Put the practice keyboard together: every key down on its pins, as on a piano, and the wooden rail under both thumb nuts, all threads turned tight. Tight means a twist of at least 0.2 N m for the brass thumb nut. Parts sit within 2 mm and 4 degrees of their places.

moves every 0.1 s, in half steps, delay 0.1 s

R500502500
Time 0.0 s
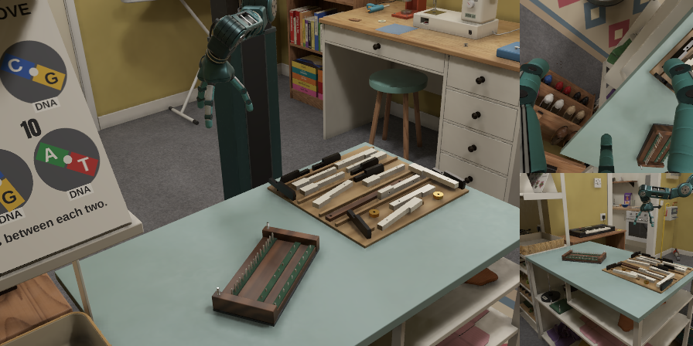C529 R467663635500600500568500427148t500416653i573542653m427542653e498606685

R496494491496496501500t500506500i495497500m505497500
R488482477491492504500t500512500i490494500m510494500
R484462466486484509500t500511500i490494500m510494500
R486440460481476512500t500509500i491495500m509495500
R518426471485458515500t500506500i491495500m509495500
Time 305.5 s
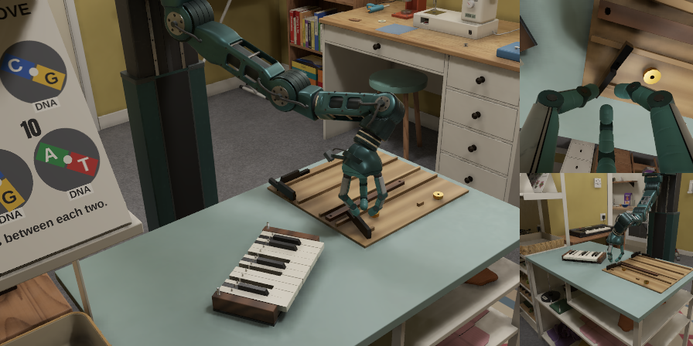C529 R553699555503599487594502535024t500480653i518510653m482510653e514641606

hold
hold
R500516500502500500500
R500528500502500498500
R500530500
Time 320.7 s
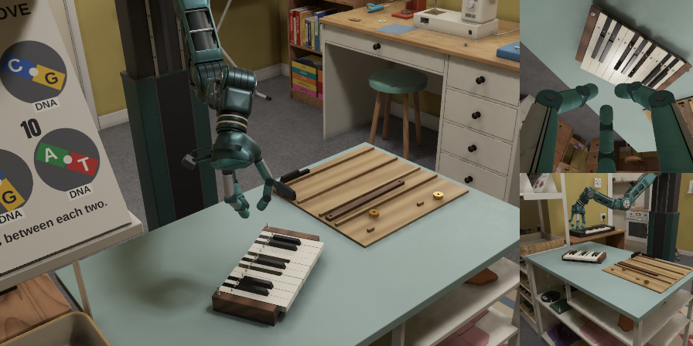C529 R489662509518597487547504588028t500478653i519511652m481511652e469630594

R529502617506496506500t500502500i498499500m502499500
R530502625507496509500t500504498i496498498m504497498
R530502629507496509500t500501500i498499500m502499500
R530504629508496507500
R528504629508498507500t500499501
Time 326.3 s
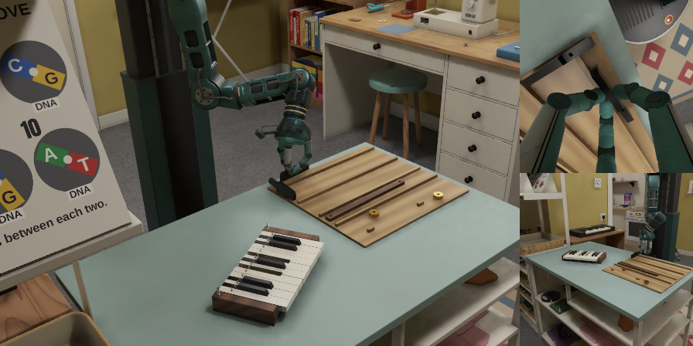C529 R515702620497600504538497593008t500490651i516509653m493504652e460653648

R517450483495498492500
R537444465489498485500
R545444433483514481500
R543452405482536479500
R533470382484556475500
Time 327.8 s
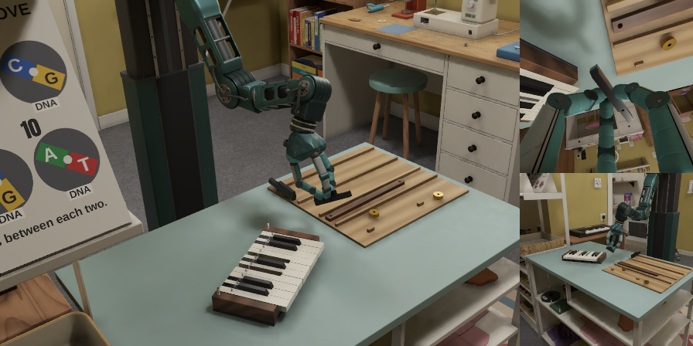C529 R530687553534585460587455479008t500490651i516509653m493504652e481642619

R490506447517576465500
R486504453521576467500
R479504458522574472500
R473504466526576476500
R468504471530576478500
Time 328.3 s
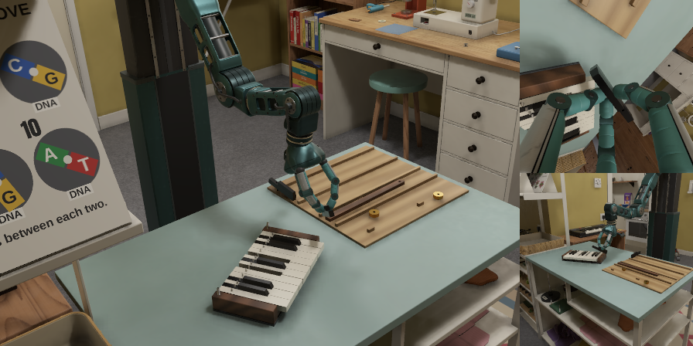C529 R526688541527584453539446425008t500490651i516509653m493504652e480637608

R464504475531576482500
R460504479533576485500
R453502484535576489500
R447500490537576493500
R442500498538574497500
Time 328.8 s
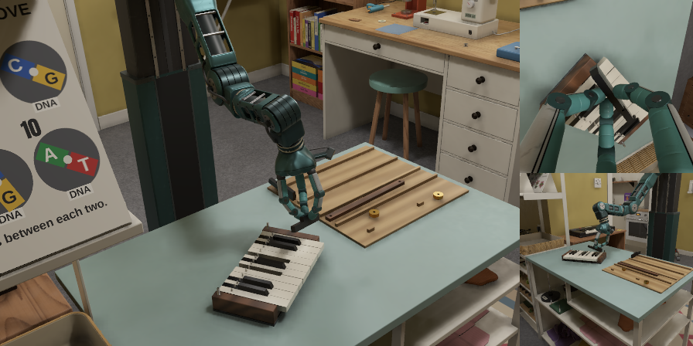C529 R514688536510594468474471408008t500490651i516509653m493504652e476632598

R440498499538574501500
R442496498536574503500
R451496488530576502500
R466498467516578497500
R480500448502578496500
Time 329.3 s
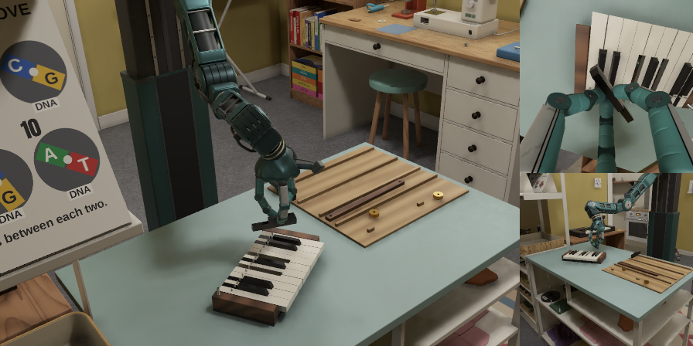C529 R501687534497600493420494440008t500490651i516509653m493504652e469627591

R488502443496572496500
R492506449494564496500
R495520461494550496500
R494538473496534498500
R497544484496518500500
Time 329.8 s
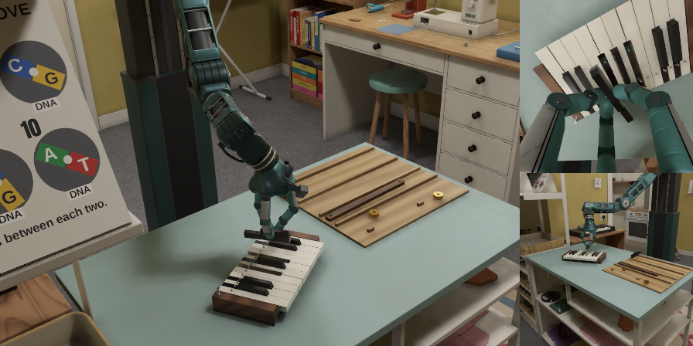C529 R499691523497600493401496487008t500490651i516509653m493504652e467625588

R501538492498506500500
R502524498
hold
hold
hold
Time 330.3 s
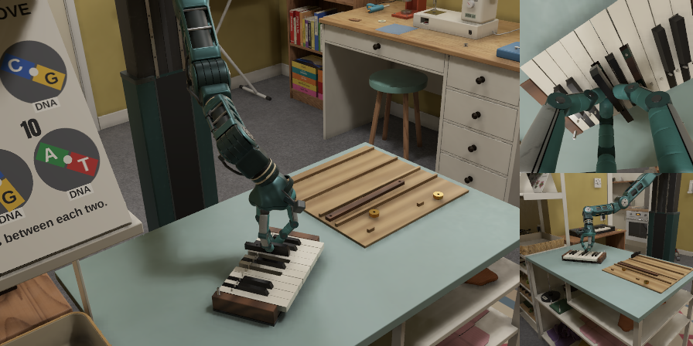C529 R499696522497600492401496490008t500490651i516509653m493504652e467624587

R500504500498502500500
R500506500498506500500
R502508502498508500500
R502508502498506500500
R500510502498504500500
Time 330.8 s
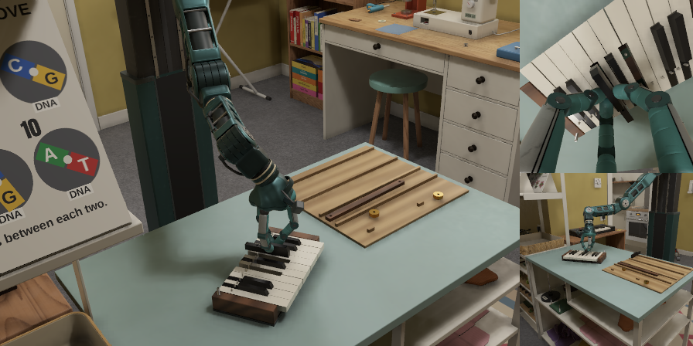C529 R499697522497600491400496494008t500490651i516509653m493504652e467626589

R500508500
R500510498
R500510498
R500510498
R500510500
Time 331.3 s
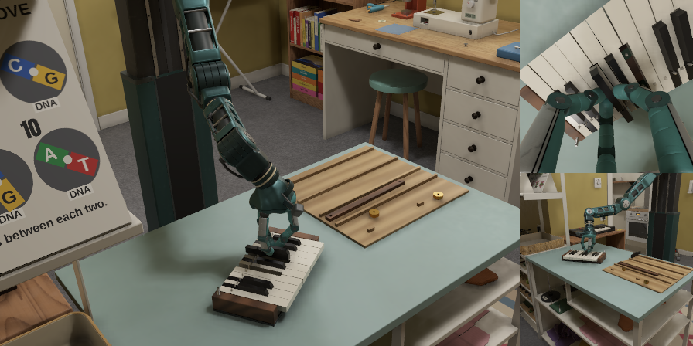C529 R499699522496599490400496495008t500490651i516509653m493504652e467626589

R500510500
R500510500
R500508500
hold
hold
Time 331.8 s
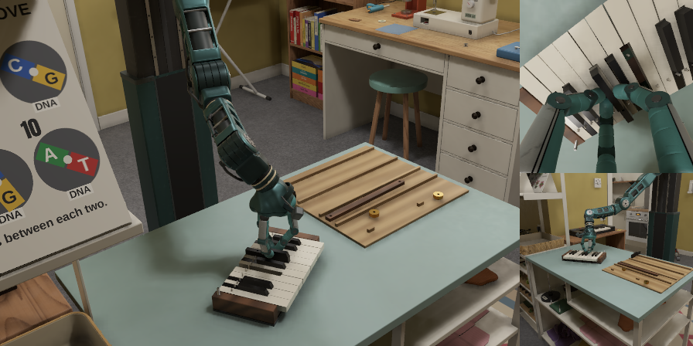C529 R499700522497599490400496495008t500490651i516509653m493504652e467626589

R500506500
R500508500
R500508500
R500508500
Rt500499500i496497498m501500499
R500504498t500494501i499499499m495503500
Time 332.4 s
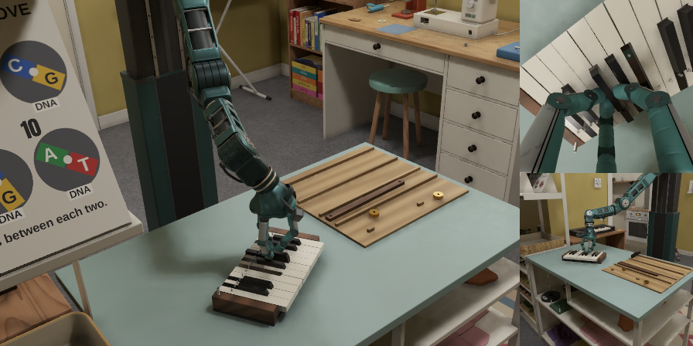C529 R498702522497599490400496495008t500490651i516509653m493504652e467625588

Rt500491502i501501500m491505501
Rt500491501m490506501
Rm491505501
Rt500498500m496502501
Ri502501500m499500500
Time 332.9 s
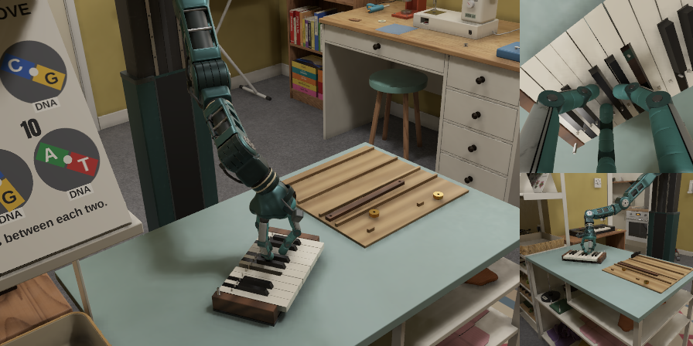C529 R499701522497599490400496495023t500480652i516509653m482510652e467625588

hold
R500498500
R500494500
R500488500
R500484500i499500500
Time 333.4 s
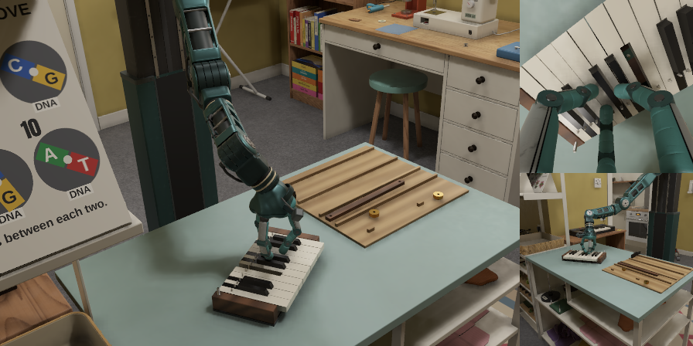C529 R498700522497599490400496495024t500480652i518510652m482510652e467626589

R500488500
hold
hold
hold
R502484500i501500500
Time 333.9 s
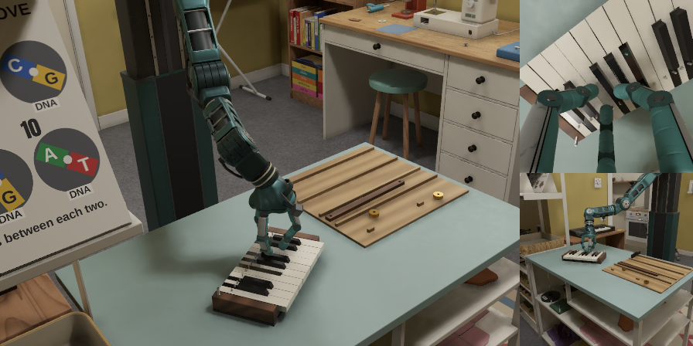C529 R498698522497599490400496495024t500480653i517510652m482510652e467627589

R502466500t500498500i502501500m498501500
R501446508500502500500
R502436524502504500500
R508434555504508500500
R513440585508514501500t500502500i499499500m502499500
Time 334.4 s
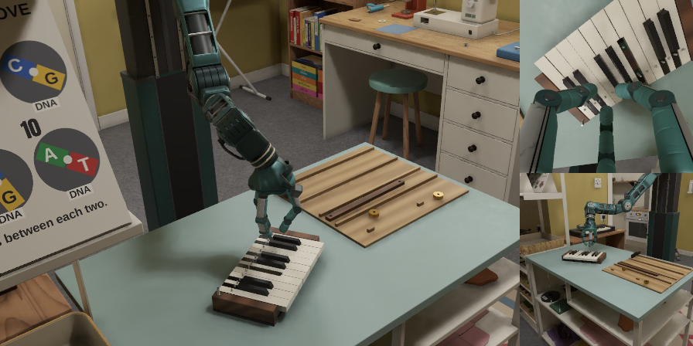C529 R499684527497600491400496498028t500478653i519511652m480511652e466632595

R516450608510518503500t500504498i496498498m504498498
R517456618510520503500t500501500i499499500m502499500
R519468624510520503500
R519478624510520503500t500499501
R518490626510520503500
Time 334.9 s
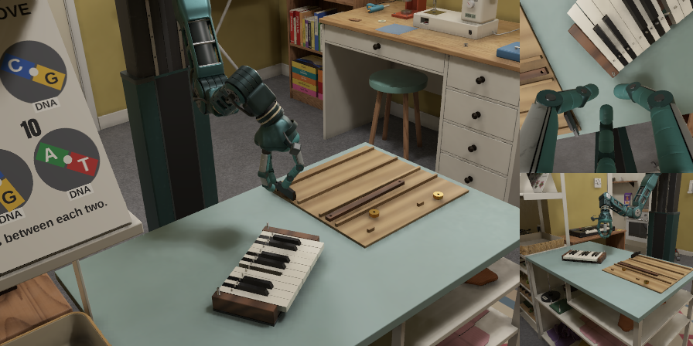C529 R503673557494600499401494514024t500479652i518510652m482510652e466644615

R518498626510520503500
R517502622510520503500
R515502616510518503500
R514502603508516503500
R513502589508514503500
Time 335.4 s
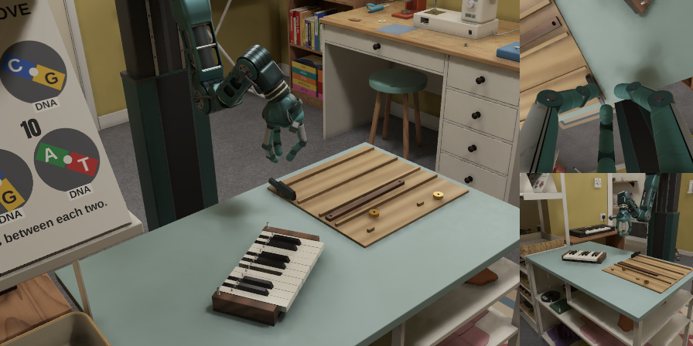C529 R507673587493600507405491530024t500480652i518510652m482510652e463651633

R510502573506514502500
R509504561506510502500
R506504547504508502500
R505502535
R503502518502504500500
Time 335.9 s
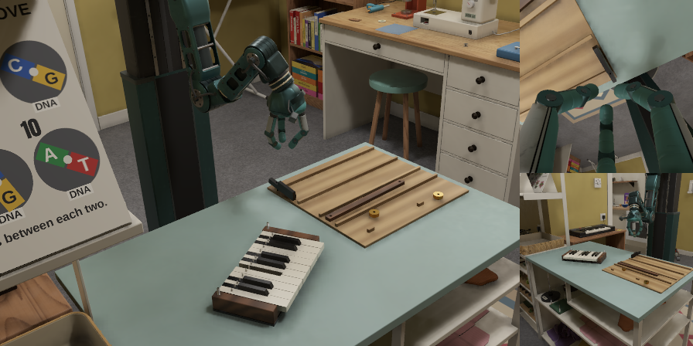C529 R509673602491599511408488537024t500480652i518510652m482510652e460652641

R502502506
hold
hold
R500506500
R500518500e502514498
R500534500e504532496
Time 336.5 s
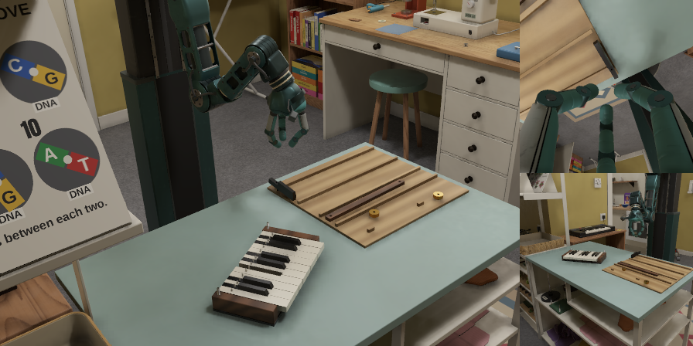C529 R510673603492599511408488538024t500480652i518510652m482510652e460653641

R500548500e502546498
R500556500e500546502
R500556500e498546502
R500552500e500544500
R500548500e502544498
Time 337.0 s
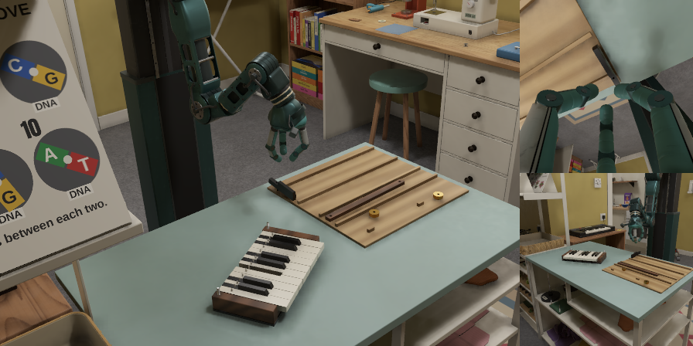C529 R510686603492599511408488538024t500480652i518510652m482510652e459665642

R500548500e502544498
R500544500e504544496
R500542500e504544496
R500532500e509542493
hold
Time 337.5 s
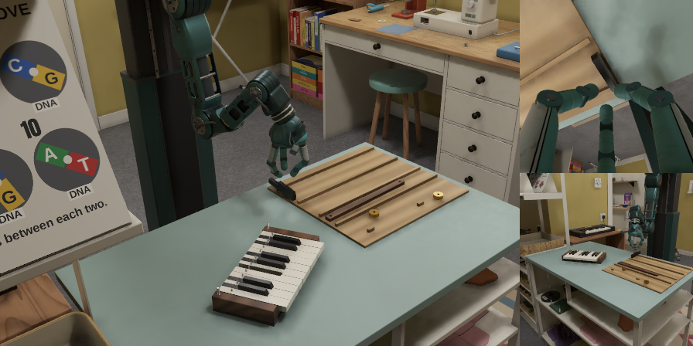C529 R509697603492599511408488538024t500480652i518510652m482510652e460677641

hold
hold
hold
hold
R500514500500498502500
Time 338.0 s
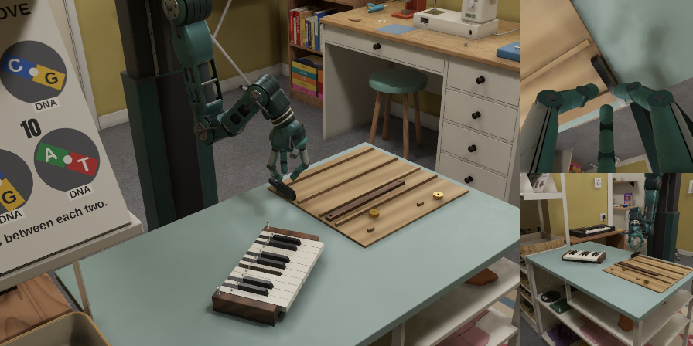C529 R509697603492599511408488538024t500480652i518510652m482510652e460677641

R498522502
R498526502
R498524502
R498524502
R500522500
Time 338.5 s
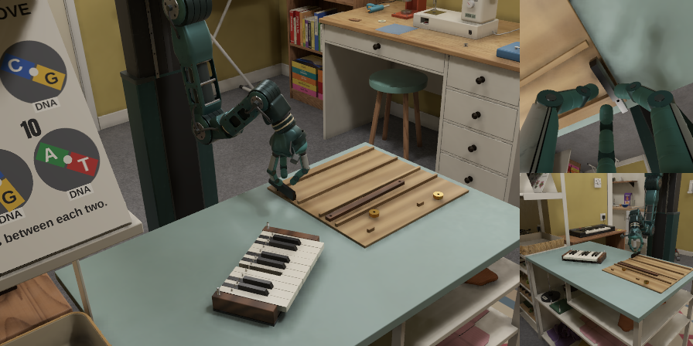C529 R509702603491599511408487537024t500480652i518510652m482510652e458678643

R500520500
R500516500
R500510500
R500506500
hold
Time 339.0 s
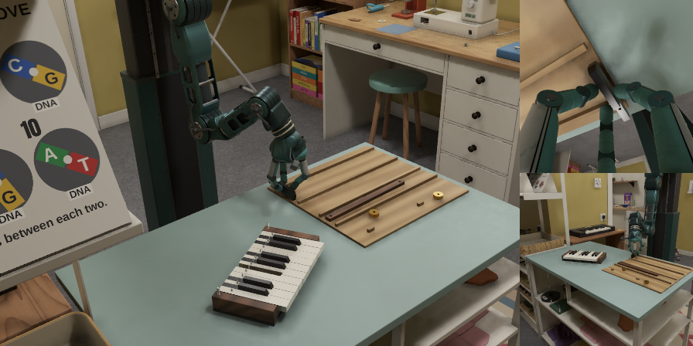C529 R509706603491599511408487537024t500480652i518510652m482510652e457678644

R500504500
Rt500503500i498499500m502499500
Rt500505500i496498500m504498500
Rt500505500
Rt500505500i496498500m504498500
Rt500505500i498499500m504497500
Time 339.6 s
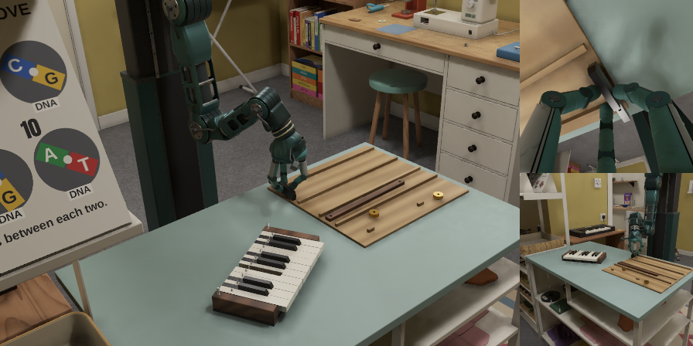C529 R509706603491599511408487537017t500484653i515509653m485508652e457678644

Rt500500499i500500499m505497500
Rt500499500m505497500
Ri500500499m505497499
Rt500501500i499499500m502499499
Rt500504498i494497498m505497497
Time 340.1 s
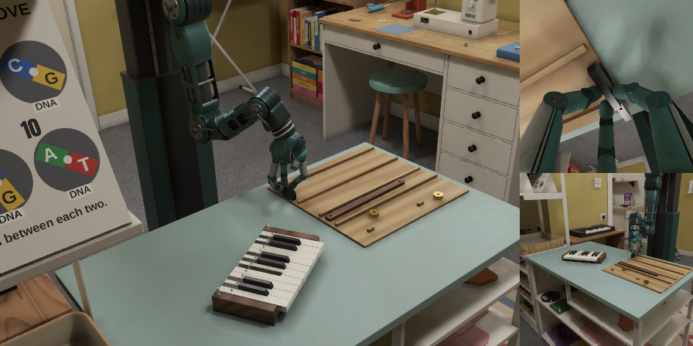C529 R509706603491599511408487537014t500485653i516509652m490506653e457678644

Rt500505498i493496497m505497496
Rm506497497
hold
hold
R500498500
